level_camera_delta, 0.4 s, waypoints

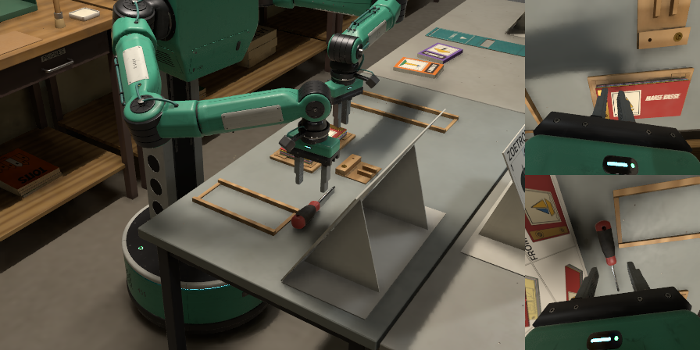R 111 813 1263, 1 100 2, -84 0 54, 54. L 213 826 1594, 1 100 0, -78 1 -63, 18. Base. Camera 897, 0 53 85, 100 0 0

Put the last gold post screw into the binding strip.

R500500500 L501499473499407500500 B500500500
